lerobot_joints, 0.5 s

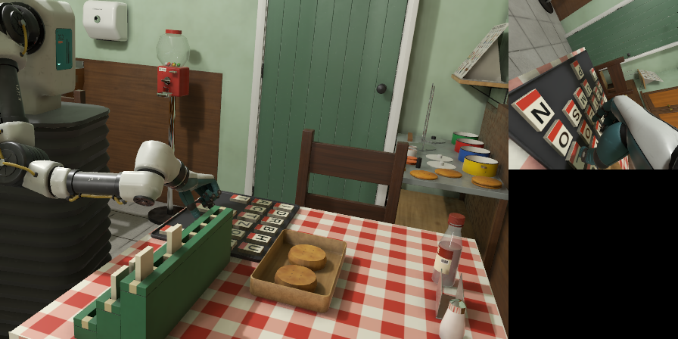R joints 18 24 78 -112 68 78, 535 -197 64, 50 4 -87, 15 98 13, 31, tips 15 15 125, 15 79 126, 7 43 74, -10 40 66, -21 39 60. Torso joints 340. Base. Camera 722 -1199 498, -8 95 -29, 99 10 7
{"j1.pos": 18.1, "j2.pos": 23.6, "j3.pos": 78.1, "j4.pos": -111.8, "j5.pos": 67.6, "j6.pos": 77.9, "grip.pos": 32, "thumb_x.pos": 15.3, "thumb_y.pos": 15.1, "thumb_z.pos": 124.7, "index_x.pos": 14.5, "index_y.pos": 78.8, "index_z.pos": 125.7, "middle_x.pos": 6.7, "middle_y.pos": 43.2, "middle_z.pos": 73.7, "ring_x.pos": -9.9, "ring_y.pos": 40.1, "ring_z.pos": 65.9, "little_x.pos": -21.1, "little_y.pos": 38.8, "little_z.pos": 59.9, "t1.pos": 340.0, "forward.pos": 0.0, "left.pos": 0.0, "turn_left.pos": 0.0}

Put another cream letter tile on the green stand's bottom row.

{"j1.pos": 31.6, "j2.pos": 16.1, "j3.pos": 65.7, "j4.pos": -127.6, "j5.pos": 82.8, "j6.pos": 92.0, "grip.pos": 33, "thumb_x.pos": 15.0, "thumb_y.pos": 14.6, "thumb_z.pos": 124.7, "index_x.pos": 14.6, "index_y.pos": 79.6, "index_z.pos": 125.1, "middle_x.pos": 6.7, "middle_y.pos": 43.1, "middle_z.pos": 73.7, "ring_x.pos": -9.9, "ring_y.pos": 40.6, "ring_z.pos": 65.4, "little_x.pos": -20.9, "little_y.pos": 39.3, "little_z.pos": 59.7, "t1.pos": 340.0, "forward.pos": 0.0, "left.pos": 0.1, "turn_left.pos": 0.0}
